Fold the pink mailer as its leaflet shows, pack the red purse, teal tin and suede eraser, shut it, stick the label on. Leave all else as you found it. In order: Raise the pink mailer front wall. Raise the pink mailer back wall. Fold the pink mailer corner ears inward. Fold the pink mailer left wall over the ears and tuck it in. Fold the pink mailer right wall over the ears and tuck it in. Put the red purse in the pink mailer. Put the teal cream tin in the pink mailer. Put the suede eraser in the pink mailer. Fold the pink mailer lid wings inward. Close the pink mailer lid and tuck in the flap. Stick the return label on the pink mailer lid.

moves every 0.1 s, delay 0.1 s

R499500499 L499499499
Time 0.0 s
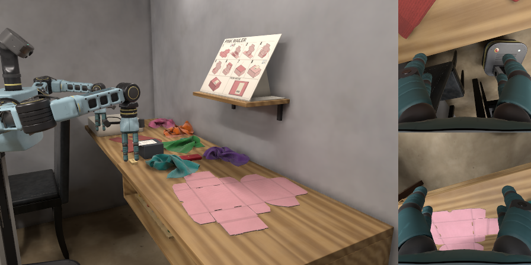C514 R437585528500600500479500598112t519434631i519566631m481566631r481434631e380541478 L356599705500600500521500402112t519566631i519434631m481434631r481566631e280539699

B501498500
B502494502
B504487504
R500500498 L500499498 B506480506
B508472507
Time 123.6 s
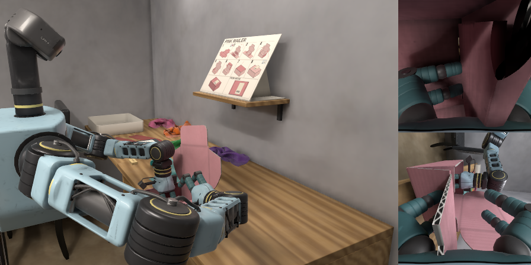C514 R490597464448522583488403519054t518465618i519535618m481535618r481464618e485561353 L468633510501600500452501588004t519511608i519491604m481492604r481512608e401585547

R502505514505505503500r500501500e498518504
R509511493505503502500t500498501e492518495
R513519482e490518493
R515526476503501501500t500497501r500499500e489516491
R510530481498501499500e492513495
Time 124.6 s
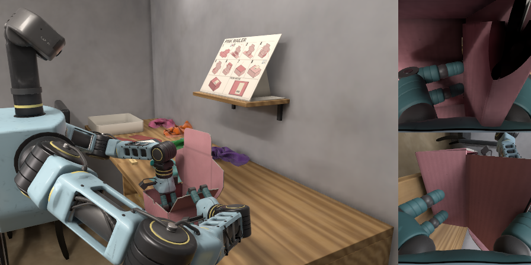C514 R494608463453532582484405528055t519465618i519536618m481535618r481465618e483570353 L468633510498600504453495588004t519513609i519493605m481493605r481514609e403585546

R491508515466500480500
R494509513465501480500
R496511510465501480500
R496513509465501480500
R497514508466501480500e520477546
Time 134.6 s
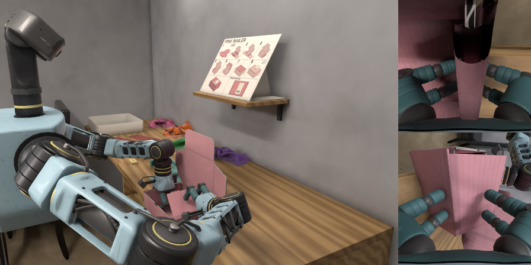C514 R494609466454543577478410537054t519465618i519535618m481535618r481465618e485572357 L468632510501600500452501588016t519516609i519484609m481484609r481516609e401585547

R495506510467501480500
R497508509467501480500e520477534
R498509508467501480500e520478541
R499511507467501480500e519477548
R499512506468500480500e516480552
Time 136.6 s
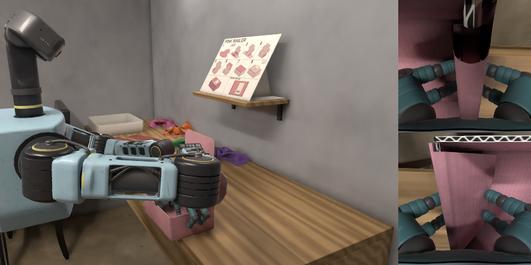C514 R492624469500600500449500586047t519472612i519535618m481535618r481472613e498558394 L468632510501600500452500588016t519516609i519484609m481484609r481516609e401585547

R502510497t500503498r500503498
R502509497t500503498r500503498
R502508497t500504499r500503499
R503507497t500504499r500503499
R503507497t500505500r500504499
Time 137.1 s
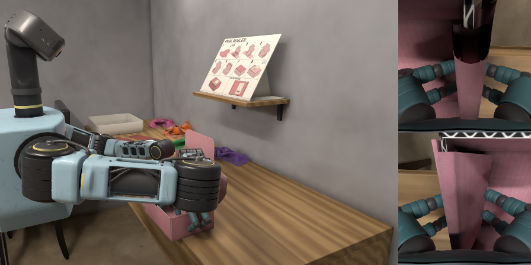C514 R493627468500600500449500586042t519477609i519535618m481535618r481476610e497559393 L468632510501600500452500588016t519516609i519484609m481484609r481516609e401585547

R502506498t500505500r500506499
R501506498t500505500
Rt500505500r500505500
R501503499t500505500r500505500
R501502499t500505500r500505500
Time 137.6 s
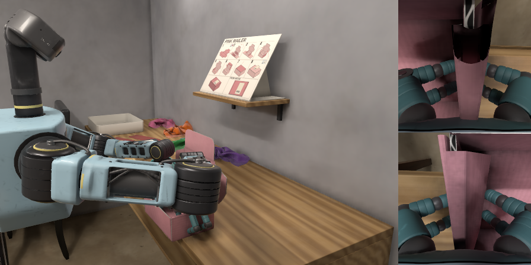C514 R494629466500600500449500586035t519485609i519535618m481535618r481482609e497560392 L468632510501600500452500588016t519516609i519484609m481484609r481516609e401585547

Rt500499500r500505500
R501501499r500505500
Rr500502500
R501502499t500506496i500489497m500489497r500506495
Rt500512493i500477492m500477492r500512490
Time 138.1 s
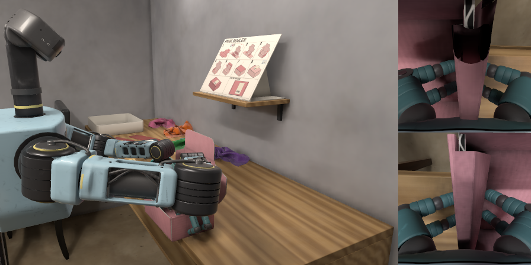C514 R494630466500600500449500586035t519485609i519535618m481535618r481488609e497560391 L468632510501600500452501588016t519516609i519484609m481484609r481516609e401585547

Rt500514490i500471486m500471486r500516485
Rt500510493i500476488m500476488r500515487
Rt500507495i500483492m500483492r500512490
Rt500512496i500490488m500490488r500517492
Rt500512496
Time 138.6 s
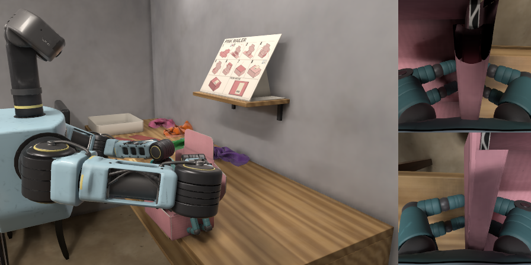C514 R495630465500600501449499586004t519495604i519515611m481515611r481495603e497560390 L468632510501600499452501588016t519516609i519484609m481484609r481516609e401585547

Rr500516491
hold
Rt500506496i500490492m500490492r500510493
R496499507t500502499i500496498m500496498r500503498
R496501507t500498500i500501500m500501500r500498500
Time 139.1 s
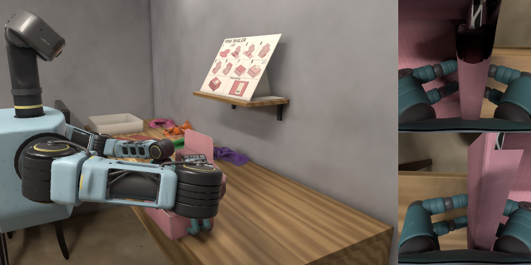C514 R495630465500600501449499586003t519499604i519519610m481519610r481499605e497560390 L468632511501600499452502587016t519516609i519484609m481484609r481517609e400585548

R497506506t500496500i500502500m500502500r500496500 Lr500499500
R497511505t500495499i500505499m500505499r500496499
R498513503t500489501i500505499m500505499r500489501
R499511503t500488503i500500499m500500499r500488503
R499509501t500489503i500495499m500495499r500488503
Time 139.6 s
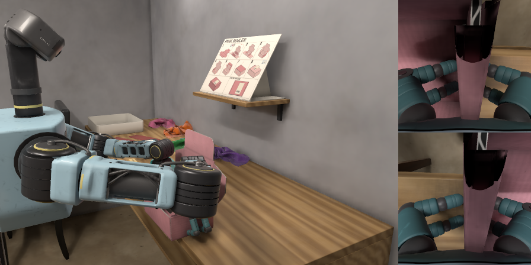C514 R494632466500600501449499586018t519489606i519523610m481523610r481489606e497561391 L468632511501600499452502587016t519517609i519484609m481484609r481517609e400585547

Rt500497502i500493499m500493499r500496502
R499509501m500495500
Rt500502501i500497500m500497500r500502501 Lr500498499
hold
hold
R500507501t500505500i500495500m500495500r500505500 L499510499t500495500i500505500m500505500r500499500
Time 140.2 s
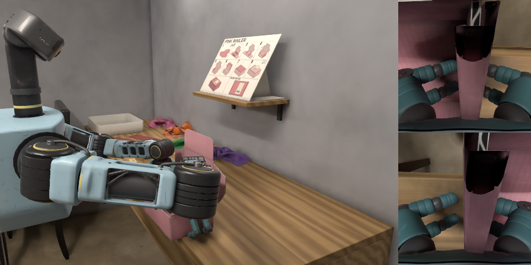C514 R494632466500600502449498586017t519484609i519517609m481517609r481484609e497562391 L468632511501600499452502588016t519517609i519484609m481484609r481516609e401585547

R500506501 L499508500501499501500
R500504501t500505500i500500499m500500499r500505500 L499505500t500501500i500505500m500505500
R500502500t500505500i500502499m500502499r500505500 L500502501501498501500t500502499i500505500m500505500
R500499500t500505500r500505500 L500498501t500501499i500505500m500505500
R500495501498501499500t500505500r500505500 L501495501i500505500m500505500
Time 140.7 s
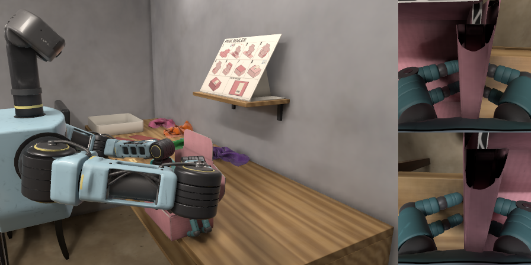C514 R494632466500600502449498586009t519491609i519516609m481516609r481490609e497562391 L468632511500600499451501587009t519516609i519491609m481491609r481516610e401585547

R501494502498502500500t500501500r500505500 L504493503501501500500i500501500m500501500
R502494502499504500500t500501499i500497499m500497499r500501499 L508493505500503500500t500498499i500502498m500502498r500496498
R501495501499504500500t500502497i500494496m500494496r500503496 L508495504t500496498i500504496m500504496r500493496
R501497501t500504496i500491495m500491495r500505494 L506497503500503500500t500495497i500506495m500506495r500491494
Ri500493496m500493496 Li500505496
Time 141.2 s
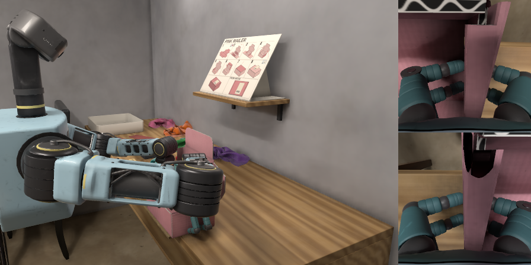C514 R495630467500600500452500588006t519493608i519515608m481515608r481493609e497561391 L470630513500600499452500588006t519515609i519493608m481493609r481515609e402584547

R500500500r500505496 Lm500505496r500493495
Rt500503498
L500500499
hold
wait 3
B504500500
